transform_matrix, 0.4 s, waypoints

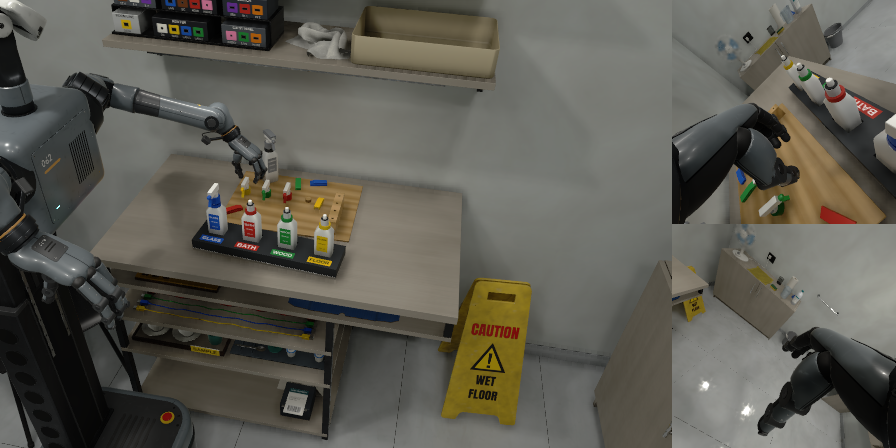R 390 -409 1390, 0 0 -100, 100 0 0, 96, tips 17 -13 122, 29 106 123, 6 107 125, -18 107 121. L 354 561 1006, 0 2 -100, -99 16 0, 39, tips 17 -19 124, 26 -74 125, 6 -74 124, -13 -40 66. Base. Camera 858 -987 2051, -11 79 -61, 99 16 4
right matrix: 0.000 1.000 0.000 0.390 1.000 0.000 0.000 -0.409 0.000 0.000 -1.000 1.390; gripper: 0.096; thumb: 0.017 -0.013 0.122; index: 0.029 0.106 0.123; middle: 0.006 0.107 0.125; ring: -0.018 0.107 0.121
left matrix: -0.164 -0.986 0.004 0.354 -0.986 0.165 0.017 0.561 -0.017 -0.002 -1.000 1.006; gripper: 0.039; thumb: 0.017 -0.019 0.124; index: 0.026 -0.074 0.125; middle: 0.006 -0.074 0.124; ring: -0.013 -0.040 0.066
base: 0.000 0.000 0.000

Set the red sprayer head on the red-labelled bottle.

right matrix: 0.000 1.000 0.000 0.391 1.000 0.000 0.000 -0.409 0.000 0.000 -1.000 1.390
left matrix: -0.152 -0.988 0.020 0.385 -0.983 0.153 0.104 0.614 -0.106 -0.003 -0.994 0.973; thumb: 0.016 -0.019 0.124; index: 0.026 -0.075 0.124; middle: 0.006 -0.075 0.124
